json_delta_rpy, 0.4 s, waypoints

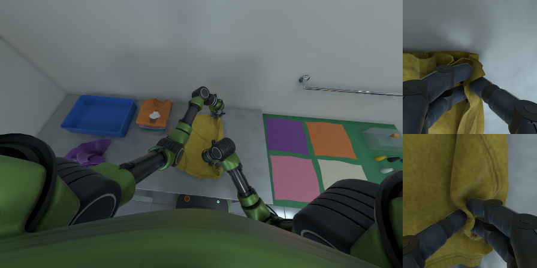R 322 -51 35, 5 -25 -97, -3 -97 25, 0, tips 0 -11 145, 12 5 147, -12 4 148. L 640 -59 30, 8 -21 -97, 4 -98 21, 0, tips 0 7 146, 12 -6 147, -12 -6 146. Base. Head 5 62. Camera 97 5 784, 47 4 -88, 9 -100 0

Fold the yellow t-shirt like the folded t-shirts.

{"right": {"position": {"x": 0.2, "y": -0.3, "z": -0.3}, "thumb": {"thumb_x": 0.0, "thumb_y": 14.9, "thumb_z": -6.6}, "index": {"index_x": 0.0, "index_y": -12.8, "index_z": -5.6}, "middle": {"middle_x": 0.0, "middle_y": -14.5, "middle_z": -6.9}}, "left": {"position": {"x": 3.8, "y": -33.2, "z": 9.4}, "rotation": {"roll": -4.7, "pitch": -0.3, "yaw": -0.5}, "thumb": {"thumb_x": 0.0, "thumb_y": -17.9, "thumb_z": -8.8}, "index": {"index_x": 0.0, "index_y": 14.2, "index_z": -6.6}, "middle": {"middle_x": 0.0, "middle_y": 12.4, "middle_z": -5.5}}, "base": {"forward": 0.1, "left": -0.1, "turn_left": 0.0}}
